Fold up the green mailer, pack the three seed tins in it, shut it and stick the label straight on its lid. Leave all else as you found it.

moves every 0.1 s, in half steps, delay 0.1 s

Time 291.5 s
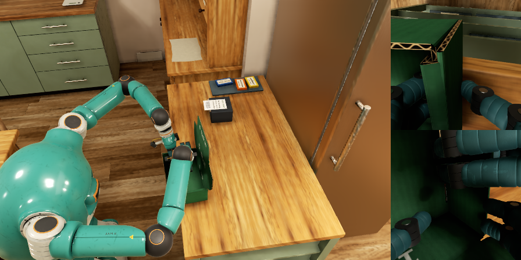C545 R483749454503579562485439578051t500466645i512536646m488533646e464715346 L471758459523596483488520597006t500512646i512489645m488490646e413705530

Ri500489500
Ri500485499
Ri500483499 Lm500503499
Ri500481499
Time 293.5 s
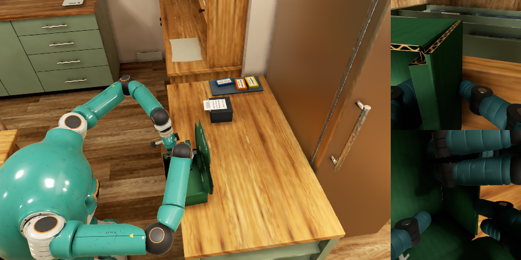C545 R483746454503579561486440579046t500466645i512525646m488533646e464713347 L471758458524596483488520597005t500511645i512488646m488489647e413705530

R496496500496510507500i500508501
R497502498496508507500
R498512499i500505500
R501518498i500502500 L500502500
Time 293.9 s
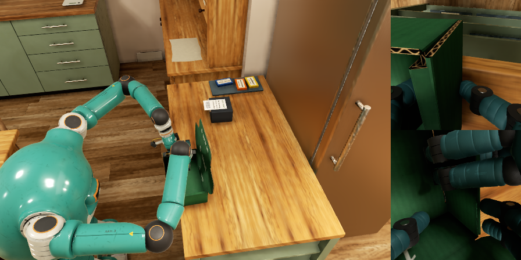C545 R482746454504582557493443582052t500465645i512532646m488534646e464712348 L471758458524596483488520597005t500511645i512488645m488489647e413705530

R502518497 L500506500
R500518496 L500508500
R501520494e500504493 L500508500
R503520495 L500510500
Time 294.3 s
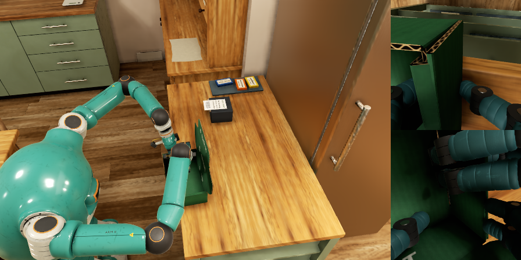C545 R482749453504581558493442581055t500464645i512537646m488535646e464714347 L471758458524596483488521597005t500511645i512488645m488489647e413706530

R501518498m500498501
Ri500494500m500497501
Ri500493501m500496501
Ri500492501
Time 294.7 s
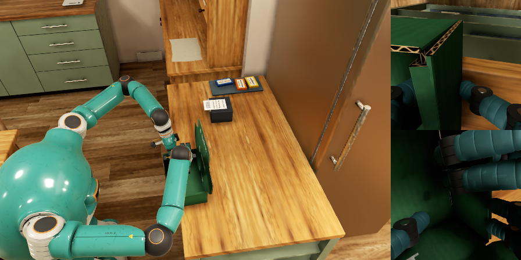C545 R482749453504581559493441581057t500464645i512539646m488538646e464714346 L471759458524595483488521597005t500511645i512489645m488489647e413706530

Rm500495500
Ri500491500
R501518498i500490499m500494500 Lt500497499i500504499m500503499
R502520497 Lt500501500i500501500m500501500
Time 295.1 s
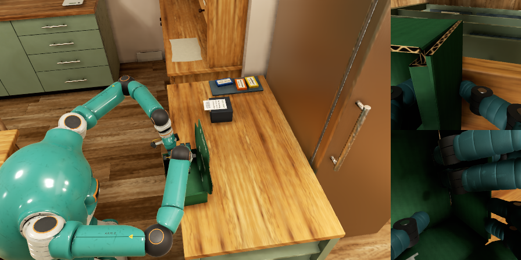C545 R482749453504580559493441580057t500464645i512539647m488537647e464714346 L471759459524595483488521597005t500511645i512488645m488489647e413706530

R502522497i500489499 L501506498t500502500i500499500m500499500
Rm500493500 L501502498t500503500i500497500m500497500
Ri500488499 L500498500t500503500i500496500m500496500
L500496500t500508500i500491500m500491500
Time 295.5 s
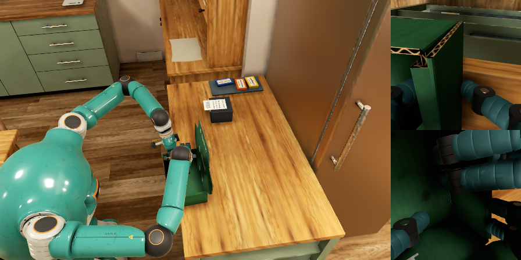C545 R482750453504580560493441580056t500464645i512538647m488537647e464714345 L471759458524596483488520597009t500513645i512487646m488488647e413706530

Ri500487499m500492500 L503496499t500508500i500494501
L503498499t500506500
Ri500486499m500491500 Li500498501
hold
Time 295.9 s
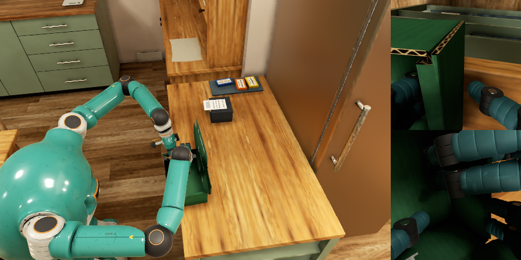C545 R482749453504580560493441580056t500464645i512538646m488537647e464714345 L471758458524596483488521597024t500521645i512480646m488480647e413706529

Ri500486499 L502500501
Ri500486499
Ri500486499m500491500
Ri500486499 L503502502
Ri500486499
hold
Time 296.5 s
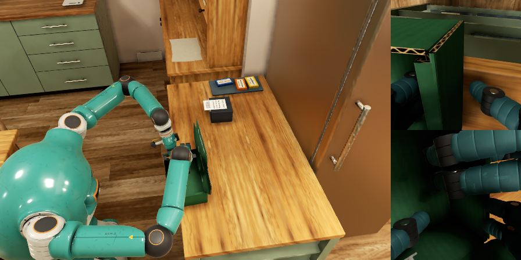C545 R482749453504580560493440580054t500464645i512536647m488535647e464714345 L471758458524596483488521597026t500522645i512479647m488479647e413706529

Rm500492499
hold
R502520497i500486498
R501506498
R500490493495502501500
R494478464502508501500
R488470435510516499500m500499500
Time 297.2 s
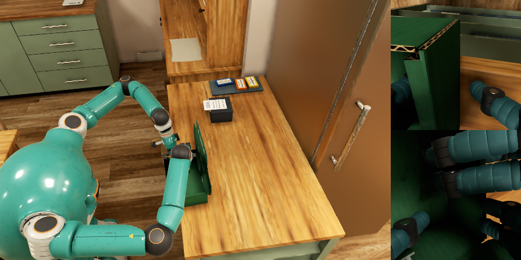C545 R482748452504581559494442581049t500464645i512530646m488530646e464713345 L471758458524596483488521597026t500522645i512479647m488479647e413706529

R486468429514528497500i500502500m500505500
R486474438516540493500i500510501m500507500
R484476449516544489500i500511501
R485480454516542489500i500509501
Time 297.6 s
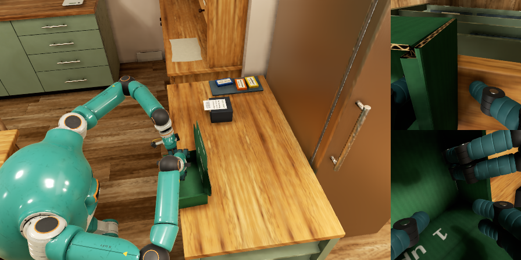C545 R480741439519575564508434575048t500464645i512526645m488532646e462712328 L471758458524596483488521597026t500522645i512479647m488479647e413706529

R491486472510528494500
R496496491e498494492
R500500500500502500500e500492500
hold
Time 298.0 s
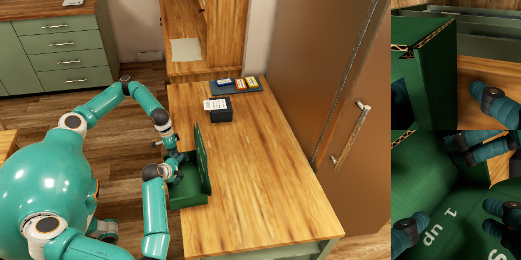C545 R479738432536568564519428567053t500464645i512535646m488535646e460712321 L471758458524596483488521597026t500522645i512479647m488479647e413706529

hold
R500500477500510496500t500495500i500504500m500504500 L500490496t500504500i500496500m500496500
R498500457501520491500t500487500i500513500m500513500 L502472492499498502500t500512500i500488500m500488500
R503504460502522489500t500479500i500520500m500521500 L500434496492492505500t500516500i500484500m500484500
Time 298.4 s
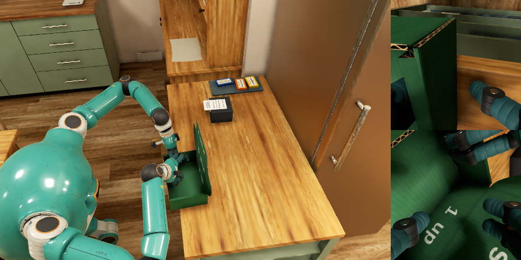C545 R479738430539568562520428566055t500464645i512536646m488535646e460711320 L471757458524596483488521597027t500523645i512478647m488478647e413705529

R514508476502520489500t500477500i500524500m500523500 L497404505483484509500t500513500e483458509
R525518496501516491500m500517500 L498402522467470516500
R530526513502512492500t500491500 L499420537454456522500
R528532516t500496500m500504500 L503442553446452524500
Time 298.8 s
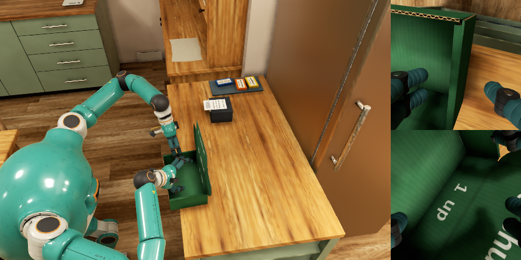C545 R482740425552564557524425562103t500440646i512560647m488559647e459713318 L471740459520594473474532591057t500538645i512464647m488464647e410698531

R522536511 L508454561445450523500
R514534504501500498500 L509462563445450523500i500499500
R509530501 L511464560445452523500
R506526501 L517468554442456524500
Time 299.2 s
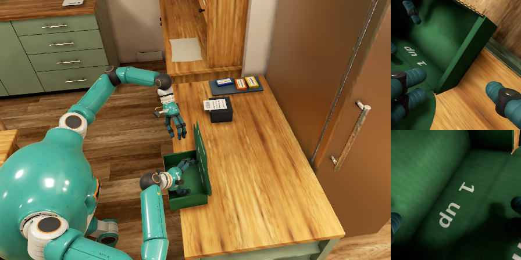C545 R487747427556562556524424560110t500436646i512563647m488563647e459719320 L472729471520580444438555556059t500539645i512463647m488463647e395697538

R504526500 L523474544439462524500
L529478538436466525500
R502520501t500493499 L533480534436470525500
Rt500489498 L533480531440472523500e494534506
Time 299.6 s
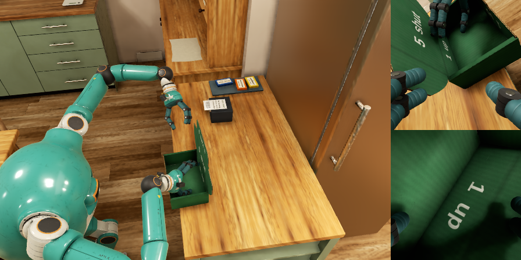C545 R487750427556561556523424560102t500444647i512563647m488563647e459721320 L477722480528554420417556508060t500539645i512462647m488463647e387698541

Rt500487498e500502500 L529482526444474520500e494548506
Rt500485497 L528482524444476520500e492576505
Rt500483497 L530480525440474523500e495594501
Rt500482496 L528488507445474526500e489590498
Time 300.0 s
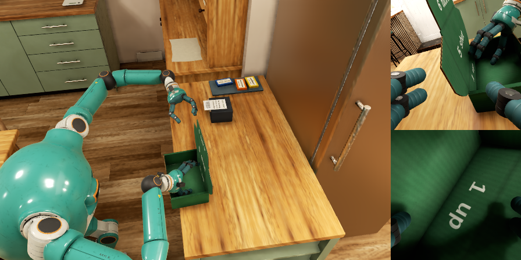C545 R487750427556561556523424561101t500444647i512563647m488563647e459720320 L483716487539521410412537470060t500539645i512462647m488463647e386709542

Rt500481496 L524492475461478523500e491570495
Rt500479495 L520496442476486516500e505550491
Rt500478495 L518500427489492510500e516538489
Rt500478494 L514502422497496505500e524534487
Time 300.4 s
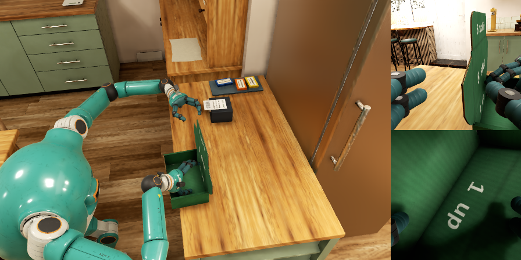C545 R487750427556561556523424561103t500443647i512563647m488563647e459720320 L489714483552501414415509449060t500539645i512462647m488463647e385725541

Rt500477494 L514502422499498502500e528532484
Rt500476493 L515502423500498500500e532530482
Rt500475493 L514500425e534516483
Rt500474492 L510500443500498500500
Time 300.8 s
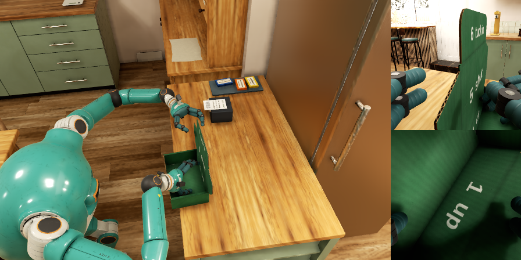C545 R488749428556561556523424560104t500441646i512563647m488563647e459720320 L492714466554501416416507447060t500539645i512462647m488463647e391732537

Rt500474492 L506500471
Rt500473491
hold
Rt500472490
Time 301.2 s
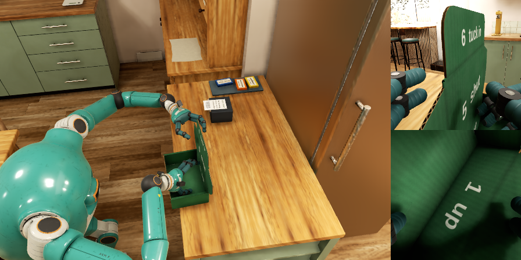C545 R488749428556560556522423560106t500440646i512563647m488563647e459720320 L493714458554501416416507446060t500539645i512462647m488463647e395732536

L509496501510500487500t500492500i500509500m500509500
Rt500472490 L520490498526500464500t500488500i500512500m500512500
Rt500471490 L528484496535502449500t500488500i500512500m500513500
Rt500471489 L529484494538502444500t500497499i500503499m500503499
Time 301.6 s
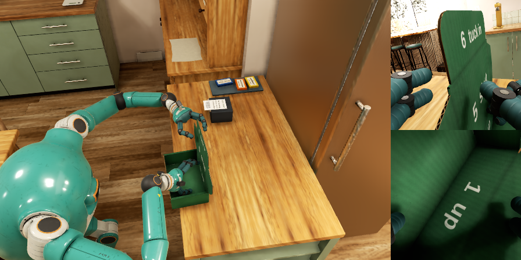C545 R488749428557560556522423560107t500439646i512563647m488563647e459720320 L495712458554502416419528448043t500531646i512470647m488471647e397733535

R500524493498502503500 L525484496540502445500t500489498i500509498m500509498e527502486
Rt500471489 L521486496542502446500t500497499i500503499m500503499
Rt500470489 L520490498543504447500t500489497i500509498m500509498
L522494499545506448500t500484494i500512496m500513496
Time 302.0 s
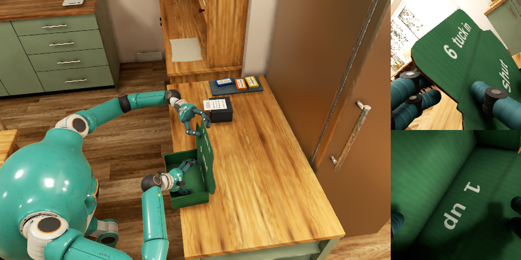C545 R488749428557560556522423560107t500438646i512563647m488563647e459720320 L500709457554505416439571465029t500524644i512477646m488478646e403734531

Rt500470488 L527498497545508448500t500485495i500511497m500511497
Rt500470488 L532504498545510448500t500490498i500507499m500503500
Rt500470488 L530510497546510446500t500494499i500505500m500497502e530494481
L521516496546512446500t500499500i500502500m500495502
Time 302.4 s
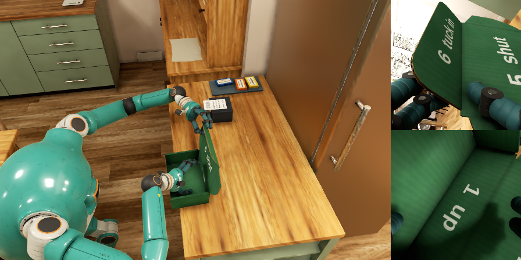C545 R488749428557560556522423560109t500437646i512563647m488563647e459720320 L505709457551512415470595496019t500519643i512479645m488488644e410735527

Rt500469488 L512520495544512445500t500502501i500502500m500495502
L504522493541512443500t500504501i500501500m500495501
R497526493 L497526493539514442500t500506502i500501500m500496501
Rt500470487 L489530491537514441500t500508502i500501500m500496501
